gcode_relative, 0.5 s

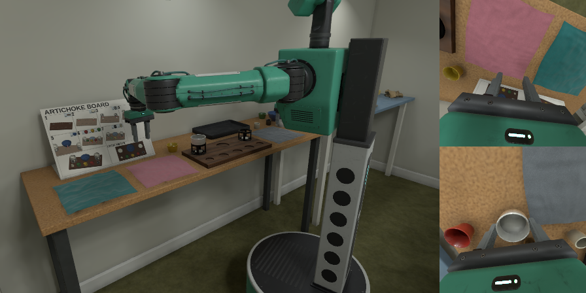R 395 -548 35, -1 0 -100, 29 96 0, 70. L 635 395 145, 0 0 -100, 15 99 0, 46. Base. Camera -270 1142 523, 53 -77 -35, -83 -56 -1

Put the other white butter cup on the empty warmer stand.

T1 G91 G1 X0.3 Y1.7 Z45.4 A0.0 B0.0 C0.0 S63.8
